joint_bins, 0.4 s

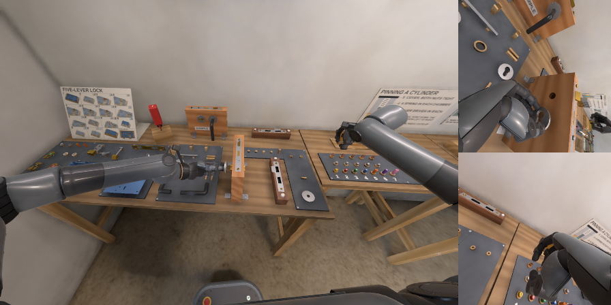R joints 12 78 -14 98 54 -61 44, 588 -525 163, 0 0 -100, 92 -39 0, 8, tips 18 29 108, 25 63 109, 6 44 75, -13 40 66. L joints 60 63 -81 108 141 -11 59, 536 -2 120, -15 -99 1, -70 11 70, 26, tips 17 -24 124, 25 -68 125, 6 -64 124, -13 -42 57. Torso joints 704. Base. Camera 131 -7 612, 70 -5 -71, -7 -100 0

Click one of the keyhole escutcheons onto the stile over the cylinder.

128 128 128 128 128 128 128 22 128 128 128 128 128 128 128 128 128 128 128 128 133 126 123 129 127 133 131 28 128 128 128 128 128 128 128 128 128 128 128 128 128 128 128 128
